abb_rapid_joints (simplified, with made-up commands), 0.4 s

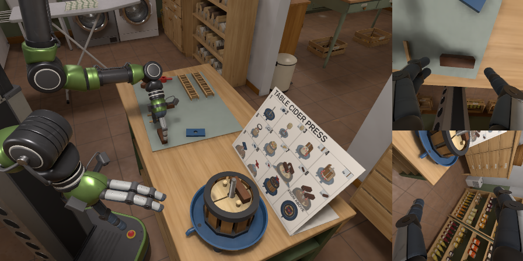R joints -8 -16 133 0 -106 0, 458 -170 295, 76 10 -64, 63 9 77, 126, tips 0 -75 146, 12 74 147, -12 74 147. L joints 43 -19 100 40 -87 80, 306 333 66, 0 0 -100, 59 -80 0, 102, tips 0 60 145, 12 -59 147, -12 -59 147. Torso joints 822. Base. Camera 639 -407 773, -18 72 -67, 97 25 1
T_ROB_R: MoveAbsJ [-7.6,-16.5,132.8,0.0,-106.0,-0.1], v10, fine, tool0;
T_ROB_R: g_MoveTo 126.1;
T_ROB_R: Set_thumb [0.0,-74.9,145.6];
T_ROB_R: Set_index [11.5,73.7,146.7];
T_ROB_R: Set_middle [-11.5,73.7,146.7];
T_ROB_L: MoveAbsJ [42.6,-18.7,100.3,39.7,-87.4,79.9], v10, fine, tool0;
T_ROB_L: g_MoveTo 102.4;
T_ROB_L: Set_thumb [0.0,60.4,145.5];
T_ROB_L: Set_index [11.5,-59.2,146.7];
T_ROB_L: Set_middle [-11.5,-59.0,146.7];
Set_torso [822.4];
Set_base [0.0,0.0,0.0];

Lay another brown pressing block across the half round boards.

T_ROB_R: Set_thumb [0.0,-74.8,145.6];
T_ROB_R: Set_index [11.5,73.6,146.8];
T_ROB_R: Set_middle [-11.5,73.6,146.8];
T_ROB_L: MoveAbsJ [42.4,-18.1,97.0,39.8,-85.2,78.3], v40, fine, tool0;
T_ROB_L: g_MoveTo 92.2;
T_ROB_L: Set_thumb [0.0,55.4,145.5];
T_ROB_L: Set_index [11.5,-54.2,146.7];
T_ROB_L: Set_middle [-11.5,-54.0,146.7];
Set_base [-0.1,0.1,0.0];
